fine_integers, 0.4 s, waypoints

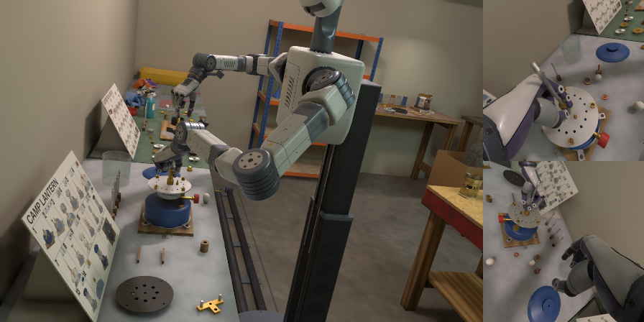R 443 -274 1134, 0 0 -100, 71 71 0, 27, tips 15 18 124, 15 76 125, 6 44 75, -10 40 67, -21 39 60. L 471 4 999, -21 -27 -94, -83 56 2, 0, tips 13 -38 123, 26 -48 122, 6 -44 67, -9 -40 59, -21 -40 53. Base. Camera 513 1326 1538, -19 -92 -33, -98 14 15
44299,-27384,113358,-12037,-28983,-11,2728,1507,1769,12402,1530,7634,12520,620,4361,7473,-983,4019,6654,-2135,3870,6013,47094,401,99920,13202,-24858,2024,0,1335,-3818,12284,2569,-4753,12210,636,-4362,6669,-948,-4013,5905,-2102,-3971,5324,0,0,0

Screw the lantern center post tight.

44426,-27419,113312,-12031,-28972,-16,2738,1518,1740,12406,1527,7650,12522,620,4362,7483,-985,4021,6661,-2111,3873,6022,47755,390,99995,4207,-27535,452,0,1690,-5519,11683,1971,-3745,11742,641,-4463,6346,-1043,-4185,5626,-2053,-4021,5221,3,-7,-4
